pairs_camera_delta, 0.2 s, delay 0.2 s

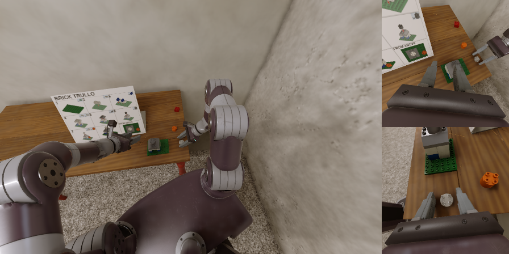R -61 89 867, -70 51 50, -20 -81 55, 51. L -284 48 706, 27 -17 95, 93 31 -21, 40. Base. Camera 789, 0 -55 -83

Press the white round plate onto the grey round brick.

R: position x=+0 y=+0 z=+0 rotation rx=+0.1 ry=+0.1 rz=+0.0 | L: position x=-8 y=+0 z=-3 rotation rx=-0.2 ry=+0.0 rz=+0.0 | base forward=+0 left=+0 turn_left=+0.0
